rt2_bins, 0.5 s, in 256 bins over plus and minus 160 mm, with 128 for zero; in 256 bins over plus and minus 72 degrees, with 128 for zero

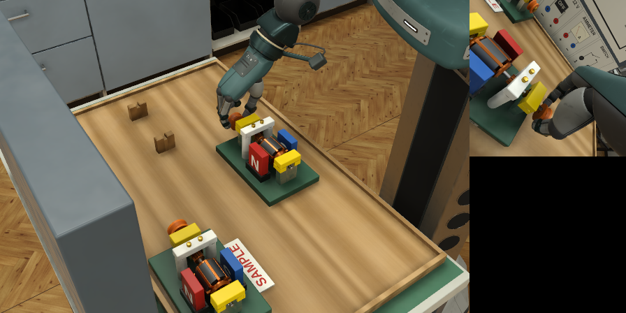R 453 73 62, 5 -13 -99, 94 34 0, 15, tips 15 26 124, 15 67 125, 7 44 65. Base. Camera 630 792 665, -17 -71 -69, -97 24 -1

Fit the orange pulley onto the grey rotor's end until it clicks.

0 129 126 134 128 128 128 255 128 128 128 128 128 128 128 128 128 128 128 128
